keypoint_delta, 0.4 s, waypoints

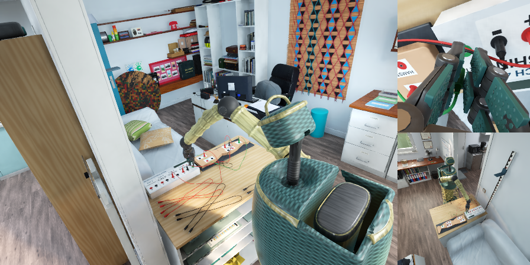R -190 1009 1393, 3 95 31, -100 1 6, 11. Base. Camera 1954, -6 48 88, 99 13 0

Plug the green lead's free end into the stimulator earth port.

R500521498488501501510501500 B500500500
